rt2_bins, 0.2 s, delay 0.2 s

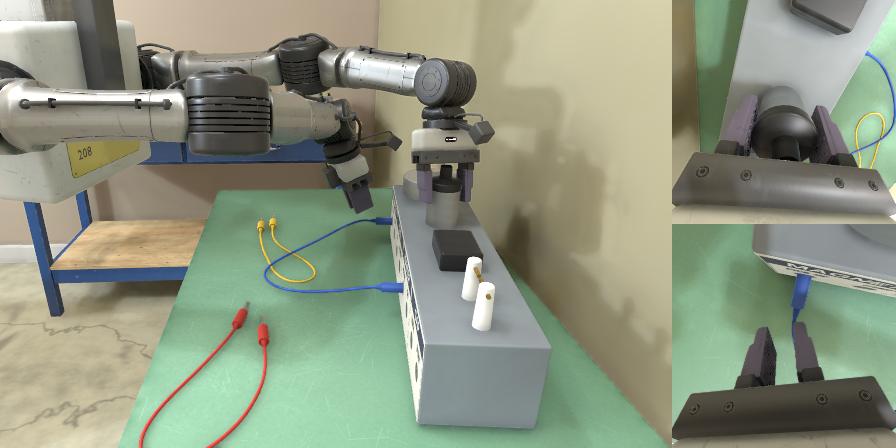R 538 127 907, 30 17 -94, 49 -87 0, 22. L 695 -25 987, 8 -24 -97, -95 -32 0, 52. Base. Camera 660 -810 1253, -16 91 -39, 98 18 1

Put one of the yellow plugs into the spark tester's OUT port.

0 112 130 127 128 128 158 196 128 128 128 128 128 128 141 128 128 128
